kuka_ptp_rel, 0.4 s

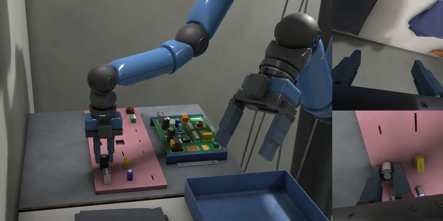R joints -9 33 56 0 -89 -59, 618 -127 46, 0 0 -100, -93 37 0, 24. L joints 17 20 118 0 -94 -17, 607 379 315, 65 20 -73, -7 98 20, 94. Torso joints 735. Base. Camera 1129 908 700, -52 -75 -41, -83 55 3

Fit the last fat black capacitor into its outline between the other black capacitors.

R: PTP_REL {A1 -0.01, A2 -1.66, A3 9.01, A4 0.01, A5 -7.29, A6 3.00}
R: GRIP(20.0)
L: PTP_REL {A1 0.00, A2 -0.03, A3 0.08, A4 0.00, A5 -0.03, A6 0.00}
